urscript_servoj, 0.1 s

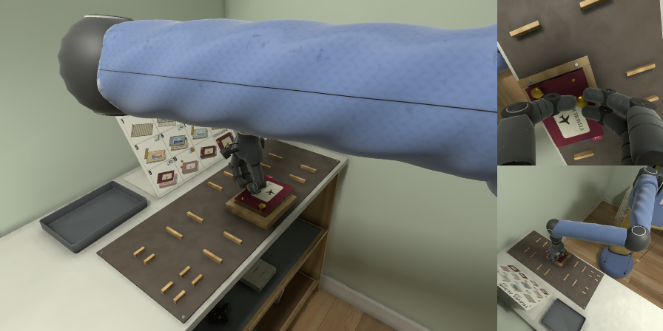R joints 89 5 104 96 76 -3 -148, 584 -735 64, 1 -1 -100, 73 -68 1, 8, tips 0 -17 158, 15 14 159, -15 13 160. Torso joints 749. Base. Camera 358 16 633, 24 -81 -53, -96 -29 0
servoj([1.5500, 0.0831, 1.8121, 1.6785, 1.3250, -0.0585, -2.5802])
rq_move(242)
set_thumb([0.000, -0.017, 0.158])
set_index([0.015, 0.014, 0.159])
set_middle([-0.015, 0.013, 0.160])
set_torso([0.749])
set_base([0.000, 0.000, 0.0000])

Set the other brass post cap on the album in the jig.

servoj([1.5968, 0.0830, 1.8736, 1.7052, 1.2636, -0.0188, -2.7809])
rq_move(255)
set_thumb([0.000, -0.016, 0.157])
set_index([0.015, 0.012, 0.159])
set_middle([-0.015, 0.011, 0.159])
set_torso([0.747])
set_base([0.000, 0.000, -0.0002])
